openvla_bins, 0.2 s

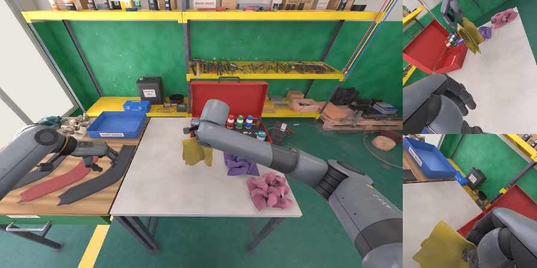R -13 22 636, 0 74 68, -35 -64 69, 0, tips 18 44 120, 25 58 124, 6 53 123, -14 43 56. L -373 125 588, -1 74 67, -83 37 -42, 28, tips 17 -24 123, 26 -69 124, 6 -69 124, -13 -40 66. Base. Head 0 42. Camera 1462, 0 -74 -67

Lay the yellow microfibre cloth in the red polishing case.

133 127 127 128 137 137 0 128 128 128 128 128 128 128 128 128 128 128 128 128 128 128 128 128 128 74 128 128 128 128 128 128 128 128 128 128 128 128 128 128 128 128 128
